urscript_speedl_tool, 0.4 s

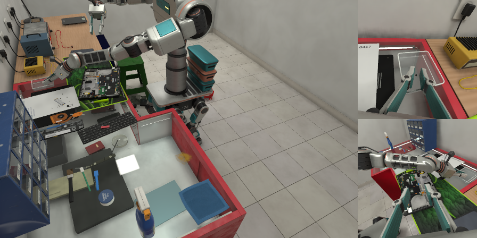R -498 547 1379, 5 50 -86, -100 0 -6, 42. L -778 770 1138, -84 54 -6, -7 0 100, 15. Camera 1595, 2 68 73, 100 -3 0

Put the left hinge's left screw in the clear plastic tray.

speedl(in_tool([0.000, 0.000, 0.000, 0.00, 0.00, 0.00]), a=5) # right
rq_move(181) # right
speedl(in_tool([0.002, 0.002, 0.003, 0.00, 0.00, 0.00]), a=5) # left
rq_move(228) # left
